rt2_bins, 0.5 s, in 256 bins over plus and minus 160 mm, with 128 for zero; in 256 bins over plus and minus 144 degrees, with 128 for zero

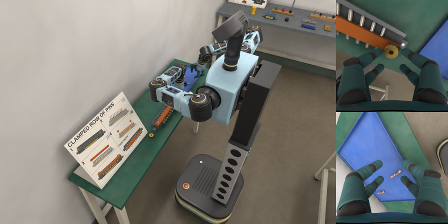R 382 -382 90, 31 -15 -94, -80 49 -34, 36, tips 19 -26 131, 19 26 131, -19 26 131, -19 -26 131. L 376 -129 65, -1 0 -100, 51 -86 0, 36, tips 19 26 131, 19 -26 131, -19 -25 131, -19 24 130. Base. Camera -191 911 1134, 37 -59 -72, -85 -53 1

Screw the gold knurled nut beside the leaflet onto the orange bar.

0 128 128 128 128 128 128 173 128 128 128 128 128 128 128 128 128 128 128 128 126 159 149 128 128 156 175 128 128 128 128 128 128 128 128 128 128 129 128 128 128 128
